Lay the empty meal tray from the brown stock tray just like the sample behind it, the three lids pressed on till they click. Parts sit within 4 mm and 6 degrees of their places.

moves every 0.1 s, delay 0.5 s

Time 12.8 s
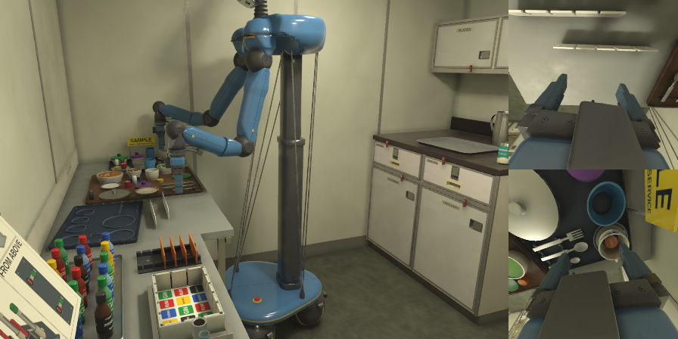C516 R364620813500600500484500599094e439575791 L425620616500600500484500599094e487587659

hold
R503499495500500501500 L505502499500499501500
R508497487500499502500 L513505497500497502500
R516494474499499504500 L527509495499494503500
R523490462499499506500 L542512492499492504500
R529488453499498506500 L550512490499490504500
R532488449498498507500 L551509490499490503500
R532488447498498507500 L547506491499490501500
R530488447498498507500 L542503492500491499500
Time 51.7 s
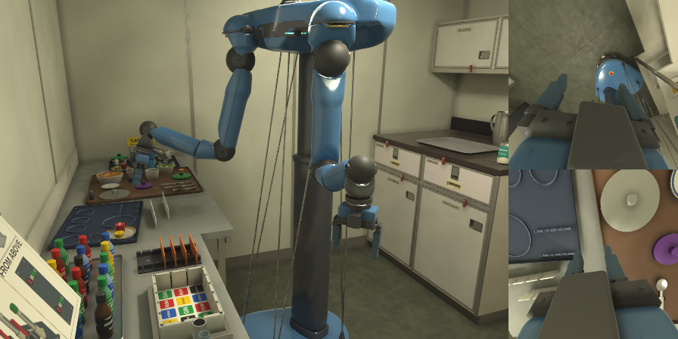C516 R373623646470595492474500597041e467587643 L566626489500600500412500548094e557589565

R495501534501514500500
R496502527501511500500
R497501521500508500500
R499501515500506500500
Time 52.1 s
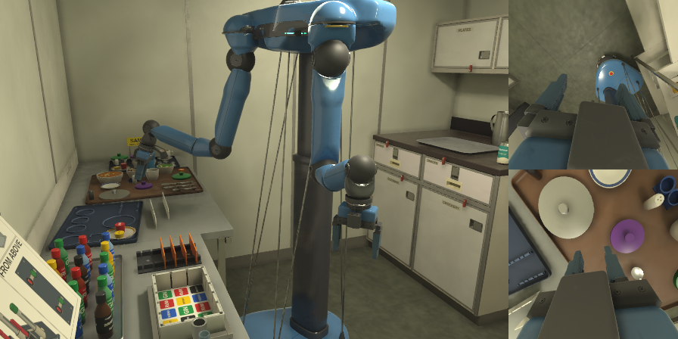C516 R370625672469595503510501599041e463586648 L566626489500600500412500548094e557589565

R499500510501504500500
R500500505
R500499502500501500500
hold
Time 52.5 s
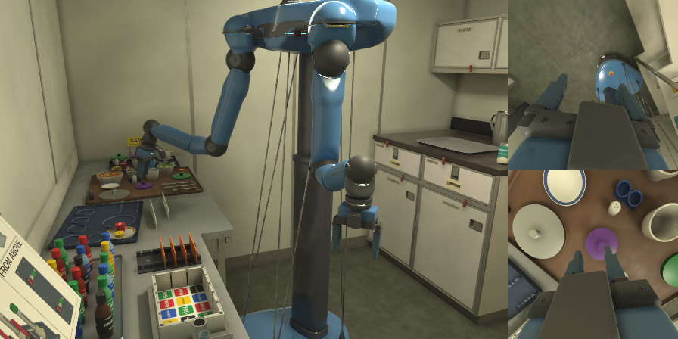C516 R368625685470595509528500596041e459584652 L566626489500600500412500548094e557589565

R500500500
hold
hold
hold
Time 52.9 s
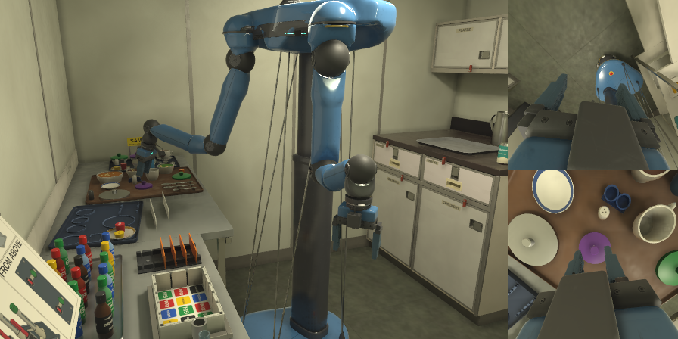C516 R368626690471595511535500594041e457584653 L566626489500600500412500548094e557589565

R500510500
R500520500
R500523500
R500521500
R500514500500500501500
R500506500
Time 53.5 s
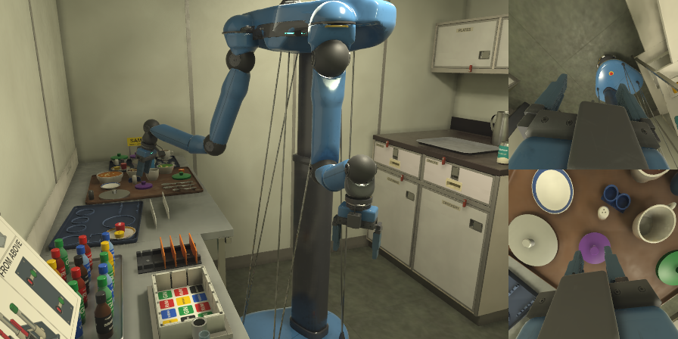C516 R368626690471595511535500594041e457584654 L566626489500600500412500548094e557589565

R500502500
hold
hold
R500499500500500500469
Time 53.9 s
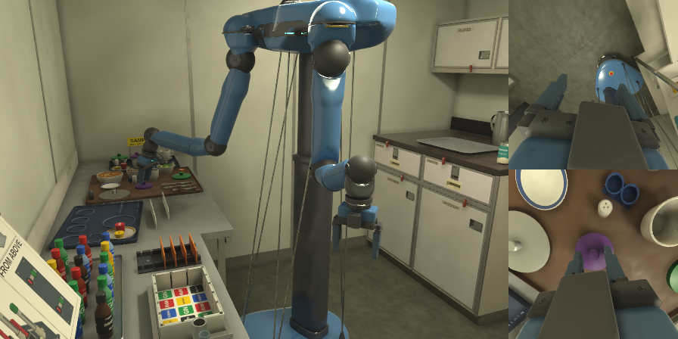C516 R368636690471595511535500594041e458584653 L566626489500600500412500548094e557589565

hold
R500500500
hold
hold
hold
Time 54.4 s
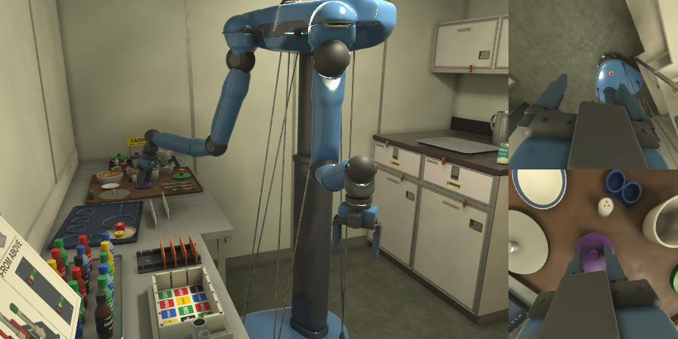C516 R367637690471595511535500594041e459584653 L566626489500600500412500548094e557589565

hold
hold
R500491501
R499480503
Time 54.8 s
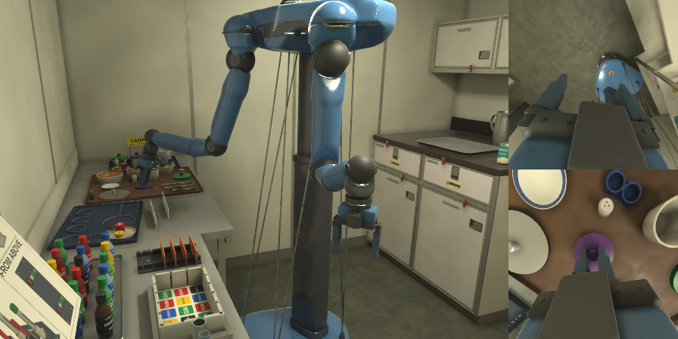C516 R367637690471595511535500594020e459584653 L566626489500600500412500548094e557589565

R494467509500502500500
R487459517500504500500
R477467531500507499500
R470481541500510499500
R470493542500510500500
R472500537500508501500
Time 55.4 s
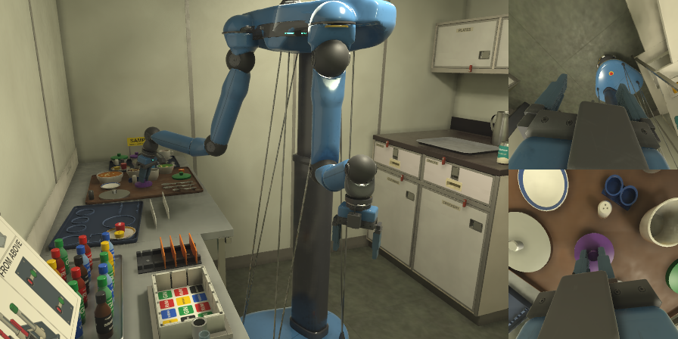C516 R367633690471595511535500594019e458584653 L566626489500600500412500548094e557589565

R477502531500507501500
R482501525501506500500
R487501520501505500500
R489501515500504501500
